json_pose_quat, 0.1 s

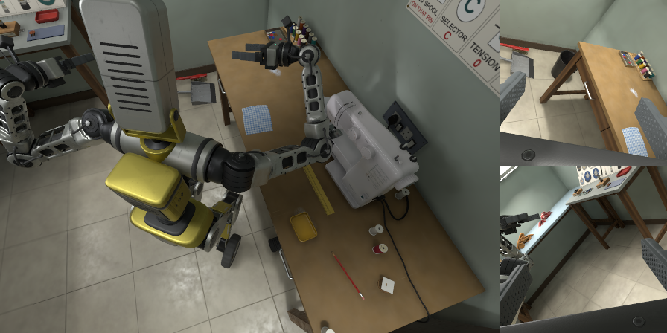R 411 -93 412, -7 99 -15, 91 0 -40, 110. L 182 366 410, 92 1 -39, 16 -92 36, 110. Base. Camera -209 -350 923, 43 15 -89, 36 -93 1
{"right": {"position": [0.411, -0.093, 0.412], "rotation": [0.559, -0.622, -0.434, -0.334], "gripper": 0.110}, "left": {"position": [0.182, 0.366, 0.410], "rotation": [0.107, 0.816, 0.172, 0.542], "gripper": 0.110}, "base": [0.000, 0.000, 0.000]}

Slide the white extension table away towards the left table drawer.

{"right": {"position": [0.411, -0.094, 0.412]}, "left": {"position": [0.182, 0.365, 0.410]}, "base": [0.000, 0.000, -0.114]}
